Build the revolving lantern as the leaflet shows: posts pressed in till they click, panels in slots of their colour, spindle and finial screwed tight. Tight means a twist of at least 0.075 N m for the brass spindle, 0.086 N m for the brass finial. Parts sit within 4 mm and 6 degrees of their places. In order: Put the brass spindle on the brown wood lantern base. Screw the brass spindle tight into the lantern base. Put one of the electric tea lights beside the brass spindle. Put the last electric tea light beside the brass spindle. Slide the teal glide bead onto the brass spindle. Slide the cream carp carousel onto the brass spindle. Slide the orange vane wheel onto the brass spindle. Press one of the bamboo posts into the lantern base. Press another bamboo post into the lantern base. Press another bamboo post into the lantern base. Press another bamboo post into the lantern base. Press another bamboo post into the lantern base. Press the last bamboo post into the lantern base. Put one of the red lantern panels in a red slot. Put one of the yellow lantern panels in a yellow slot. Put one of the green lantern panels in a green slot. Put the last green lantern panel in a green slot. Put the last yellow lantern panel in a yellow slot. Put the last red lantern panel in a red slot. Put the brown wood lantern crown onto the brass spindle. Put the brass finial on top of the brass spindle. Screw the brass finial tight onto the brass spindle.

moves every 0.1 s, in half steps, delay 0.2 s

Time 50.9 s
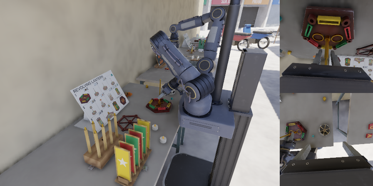C525 R569579588500600500544500590111e632499547 L533638524443576529455501411029e527530486

L502498498
hold
hold
hold
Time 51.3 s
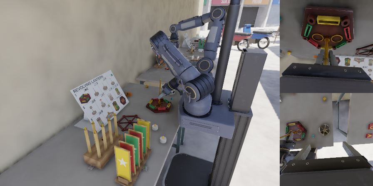C525 R569579588500600500544500590111e632499547 L533638524443577529455501411014e527530486

L500498498500502500500
L499500496500514500500
L499500496498526502500
L499500496498532502500
L501500496498534500500
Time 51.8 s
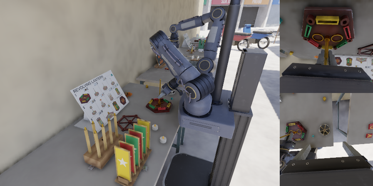C525 R569579588500600500544500590111e632499547 L533638524445576535447500415014e526529484

L501500496498534500500
L501500496498534500500
L501500496498536500500
L501500494498532500500
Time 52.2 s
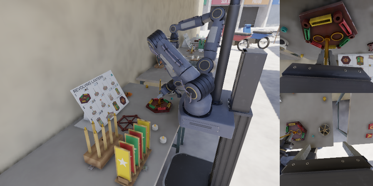C525 R569579588500600500544500590111e632499547 L533638525456576547427500431013e522528479

L501500494498520500500
hold
hold
L501500496498500500515
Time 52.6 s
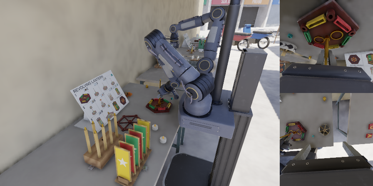C525 R569579588500600500544500590111e632499547 L534638525463576553418500443013e519527474

hold
hold
hold
hold
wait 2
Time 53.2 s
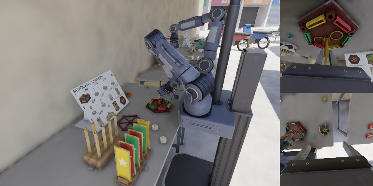C525 R569579588500600500544500590111e632499547 L534638524463577552418500443028e519527474

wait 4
L500498500
hold
hold
hold
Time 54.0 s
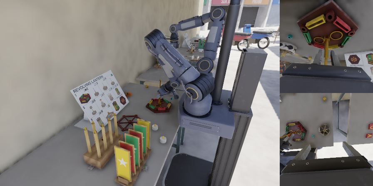C525 R569579588500600500544500590111e632499547 L533638525463577552418500443028e519527474

L502476498502500500526
L502450498
L501426496
L500406498
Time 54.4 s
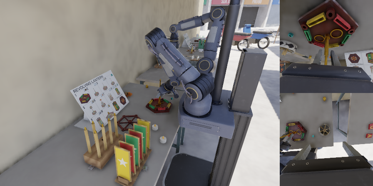C525 R569579588500600500544500590111e632499547 L534633525463576553418500443028e521522470

L502398498
L501394496498498500500e567430397
L499404488497488497500e561450405
L500418480496478491500e548466420
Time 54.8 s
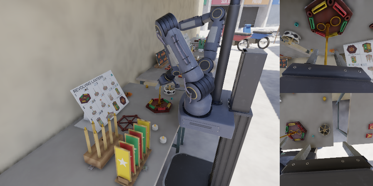C525 R569579588500600500544500590111e632499547 L533612524463577552418499442054e534505451

L504446471495472487500
L503470467495468487500
L501484465493466487500
L502488465493466487500
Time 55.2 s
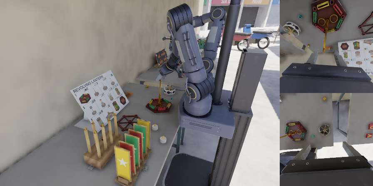C525 R569579588500600500544500590111e632499547 L534599519460581542431504427054e542500437

L502492465493466487500
L502492465493464487500
L503492467493466485500
L502494465493466485500
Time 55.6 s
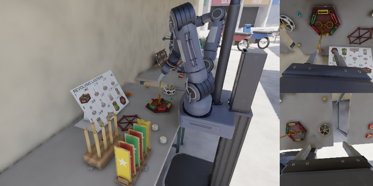C525 R569579588500600500544500590111e632499547 L534597511459587527453505412054e544499434

L502496461495464487500
L501498459495464487500
L501502457495466487500
L500506455497466486500
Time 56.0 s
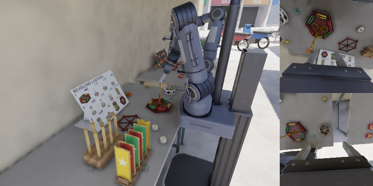C525 R569579588500600500544500590111e632499547 L534596505463592515475505403054e544499432

L499510451497466486500
L497514447497464484500
L496520446499466486500
L493524442501466485500
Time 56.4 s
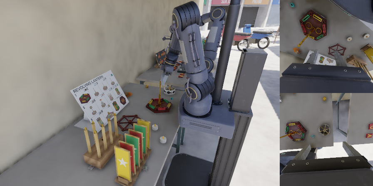C525 R569579588500600500544500590111e632499547 L533598494472596502504504400054e545499427

L493528438501466485500
L490534435501466487500
L489542431503466487500
L488548427505464487500
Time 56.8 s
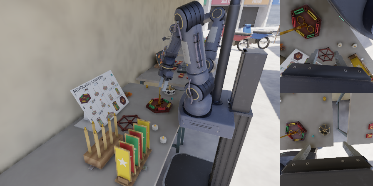C525 R569579588500600500544500590111e632499547 L531605481482598497530503405054e547499421

L488550427508464488500
L489548431508466488500
L492546436508466490500
L493544438508466490500
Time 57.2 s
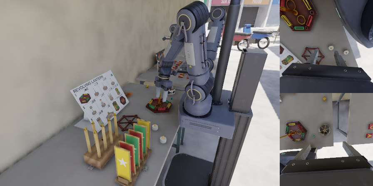C525 R569579588500600500544500590111e632499547 L529616465493600499555503416054e548500416

L495542442510466492500
L498542443510466492500
L499540449510466492500
L499540451511466494500
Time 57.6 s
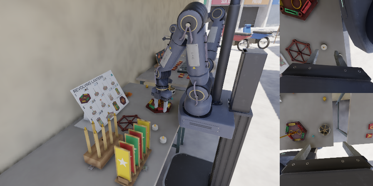C525 R569579588500600500544500590111e632499547 L527626453500600506575504434054e547501413

L501538451511466494500
L504536454511466494500
L503536456513466495500
L503534458513466495500
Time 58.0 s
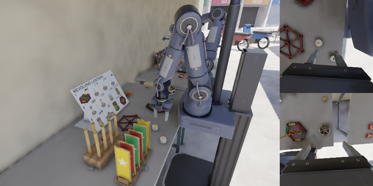C525 R569579588500600500544500590111e632499547 L527634443503599515590504456054e541503411

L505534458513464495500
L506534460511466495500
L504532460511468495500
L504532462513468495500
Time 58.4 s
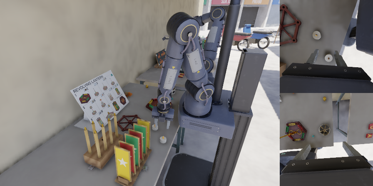C525 R569579588500600500544500590111e632499547 L528642434502597525598503480054e535510400

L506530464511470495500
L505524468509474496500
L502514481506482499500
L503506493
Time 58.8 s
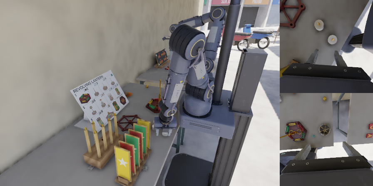C525 R569579588500600500544500590111e632499547 L528648427499594534600500502054e538519384

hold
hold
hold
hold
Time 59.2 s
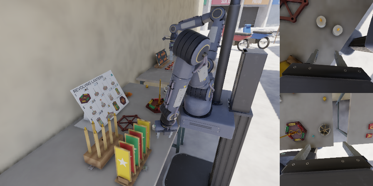C525 R569579588500600500544500590111e632499547 L528649426498594534600500506054e539521382

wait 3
L495500513493500497500
L489502525487500497500
L484500530484500500500
L487500523484500500500
L488498521484500500500
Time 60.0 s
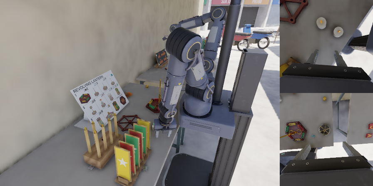C525 R569579588500600500544500590111e632499547 L527650429499595530600499505054e532519389

L490498521484500500500
L491498523482502500500
L490500521479502498500
L492498520477500499500
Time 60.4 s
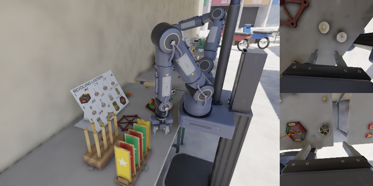C525 R569579588500600500544500590111e632499547 L524650434499599516600500506054e520515414

L494498520477500499500
L495498522475502497500
L493498526471502498500
L493496534467500499500
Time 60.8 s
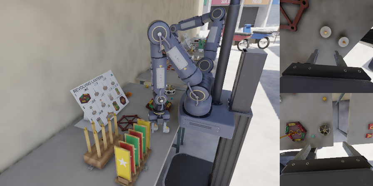C525 R569579588500600500544500590111e632499547 L522650438501600500600499506054e519513443

L494496546465500499500
L494496555469502499500
L495496550477502499500
L496498538484500500500
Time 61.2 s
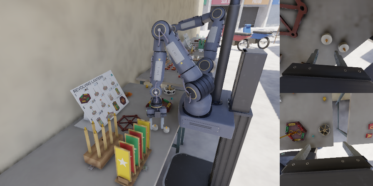C525 R569579588500600500544500590111e632499547 L521649447502597475600499506054e536518481

L500500516
L500500502
hold
hold
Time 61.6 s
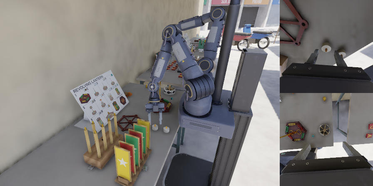C525 R569579588500600500544500590111e632499547 L520649454503594465600500506054e545522490

hold
hold
L499500496
hold
hold
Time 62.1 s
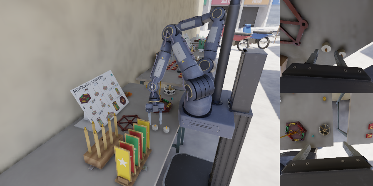C525 R569579588500600500544500590111e632499547 L520649454503594466600499506054e544522490

hold
L502512498
L502524498
L502526498
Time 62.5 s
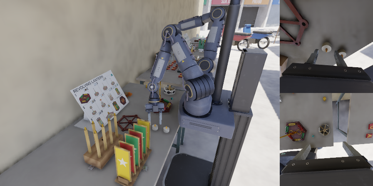C525 R569579588500600500544500590111e632499547 L520650453503594466600500506054e543523490

L502522498
L502512500
hold
hold
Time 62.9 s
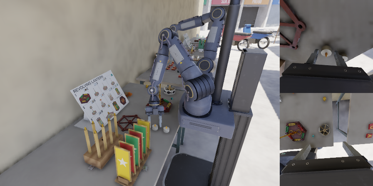C525 R569579588500600500544500590111e632499547 L520655453503594466600499506054e540526492

hold
L502500498500502500460
L502500498500502500460
L502500498500500500460
hold
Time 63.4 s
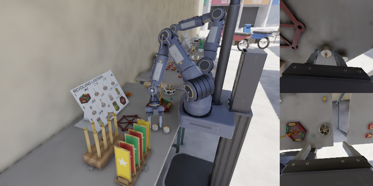C525 R569579588500600500544500590111e632499547 L520655454502594466600499505054e540526492

L500500498500500502460
L500498498500500502490
L502498498500500500490
L502500498500500500490
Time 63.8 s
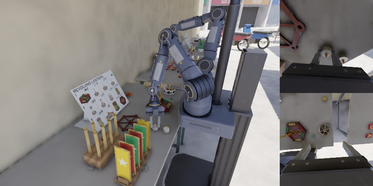C525 R569579588500600500544500590111e632499547 L520655454502594466600500505035e540527492

hold
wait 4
L503480505
L505458515500498500500
L514442534500496500500
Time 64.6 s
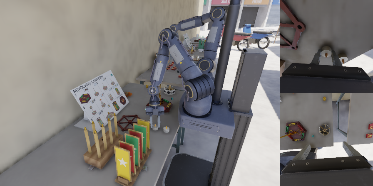C525 R569579588500600500544500590111e632499547 L520654454502594466600500506034e542525492

L519434551500496500500
L522428563500496500500
L523424567500494500500
L524422571500494500500e587472477
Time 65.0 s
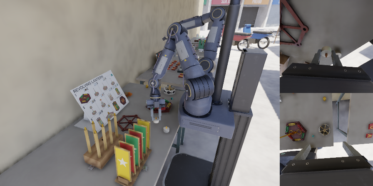C525 R569579588500600500544500590111e632499547 L523641462502594466600500508034e560516488

L524426571500494498500e573480478
L522428571500492498500e558486477
L522428573500492500500e548488477
L523428575500492500500e539492483
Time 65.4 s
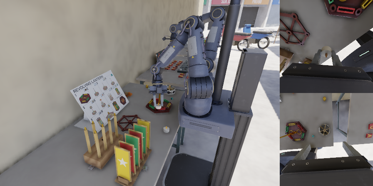C525 R569579588500600500544500590111e632499547 L528625478504594466599500512034e577511483

L521430575500490500500e531498491
L519432576500490500500e520502498
L519434578502490500500e515504503
L520434580502490498500e508508510
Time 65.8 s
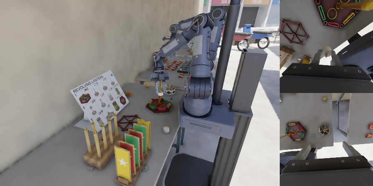C525 R569579588500600500544500590111e632499547 L533610494506594466598500519034e584510480

L520438580500490498500
L517452586500490500500
L514468593500492500500
L509504586500492500500e485542552
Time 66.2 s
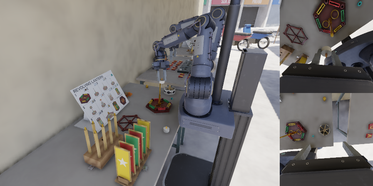C525 R569579588500600500544500590111e632499547 L537596512509594467597500526034e585512483

L506536574502494500500e486548556
L503570542502496500500e490544547
L501594514e494540540
L500606500e496540536
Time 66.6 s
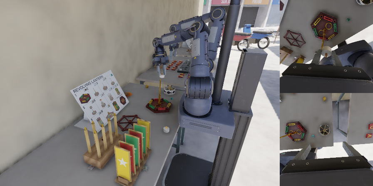C525 R569579589500600500544500590111e632499547 L539598530510594467595500531034e582521494

L502606498502500500500e496544536
L500606498e494548536
L500604498e491550535
L501596496e491548533
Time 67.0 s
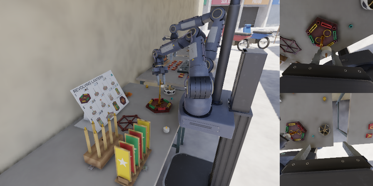C525 R569579588500600500544500590111e632499547 L539621531511594467595500531034e581531502

L501586496e490546529
L502566498e493538522
L500550498
L500524500
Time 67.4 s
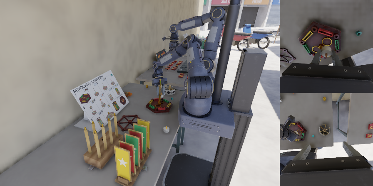C525 R569579588500600500544500590111e632499547 L539642531511594467595500531034e579541508

L502506498
hold
hold
hold
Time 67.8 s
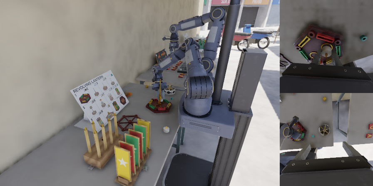C525 R569579588500600500544500590111e632499547 L539647531511594467595500531034e579543509

hold
hold
L500496498
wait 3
L502502498
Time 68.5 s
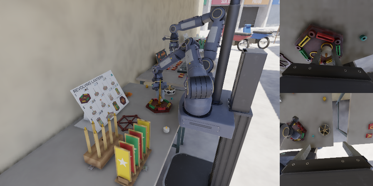C525 R569579588500600500544500590111e632499547 L539646531511594467595500531034e579542509

L502506498
L502510498
L503510495
L503510495
L502510498
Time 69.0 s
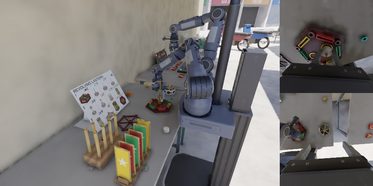C525 R569579588500600500544500590111e632499547 L539648531511594467595500531034e578543510

L500510498
L502510498
hold
L502498498
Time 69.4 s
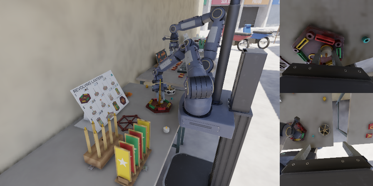C525 R569579588500600500544500590111e632499547 L539650531511594467595500531034e578545510

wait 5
L500498498500500500512
hold
hold
L502500498
hold
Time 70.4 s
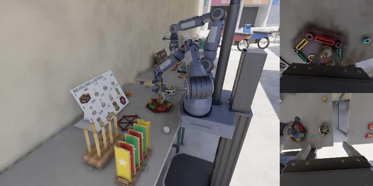C525 R569579588500600500544500590111e632499547 L539650531511594467595500531034e578545510

hold
hold
hold
R502498498500500500460 L502476498
R502498498500500500460 L502450498
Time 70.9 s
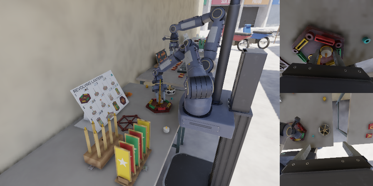C525 R569579588500600500544500590111e632499547 L539651531511594467595500531046e578545510

R501498496500500500460 L500424498
L500408498e514452472
R501498496500500500460 L502396498e515450468
R501500494500500500462 L501394496e511448465
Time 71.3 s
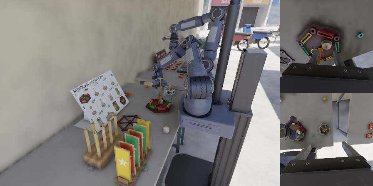C525 R569579588500600500544500590092e632499547 L539636531511594468595500531046e580536506

R499506476499502496500 L496394493500498500500e506450464
R494516454496504493500 L491394488502494502500e504450460
R493528430494508489500 L482398475505488503500e498448455
R491534414493510485500 L473408461507482503500e494450452
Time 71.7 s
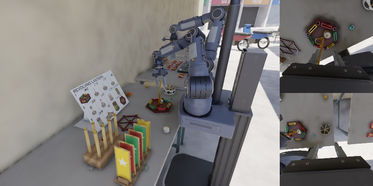C525 R568581584503600498545500589054e632499547 L538613530511594469594500533046e582524497

R487538405490510484500 L463420445507480503500e493452450
R487540403491510486500 L459434433507478505500e493454448
R486540401491508488500 L458452421507478505500e492456446
R484540399493506487500 L459466409507480505500e492460446
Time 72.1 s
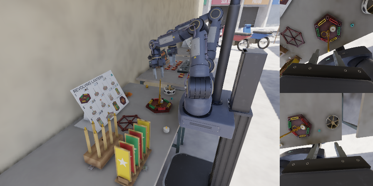C525 R566589564514599491552500585054e627500551 L530595519513596476588500547046e580513486

R482542400494506489500 L458476403505484505500e492464446
R482544400494506491500 L460480402505484505500e491468449
R481542404494506493500 L460482402505484505500e491472449
R480542400495504495500 L460482400505484505500e488474447
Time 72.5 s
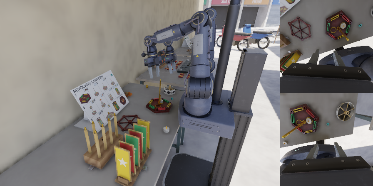C525 R562599543522597486556499583054e615500555 L521589499512598483581500558046e578505474

R479542404495504497500 L460482402505482505500e487476450
R477544405 L460482400506482507500e487478450
R477544407496502499500 L462484404504482507500e487482452
R479546404495502497500 L462484402504480507500e486484454
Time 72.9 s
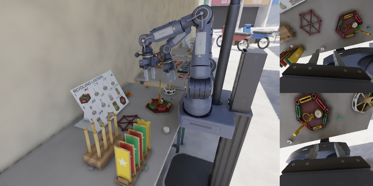C525 R557609523525595483558499581054e598503556 L512586478511599489573500569046e575499462

R477546405495504497500 L460484402506480507500e484488456
R475546405495504497500 L460484400506480507500e483490459
R477548405495504497500 L462484400504478507500
R477548407495504497500 L462484402504478509500
